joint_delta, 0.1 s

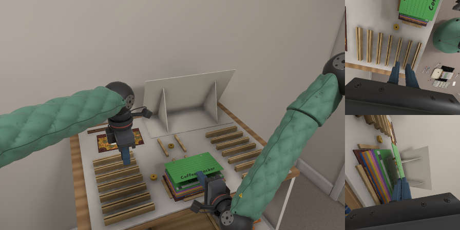R joints 111 15 -133 129 9 -101 44, 706 7 84, 100 0 -9, 9 0 100, 0. L joints 120 45 -117 104 108 -81 -37, 770 236 181, 0 0 -100, -100 -1 0, 16. Torso joints 529. Base. Camera 151 321 702, 80 -31 -52, -37 -93 -1

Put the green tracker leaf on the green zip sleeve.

R500502498501498500500500 B500500500
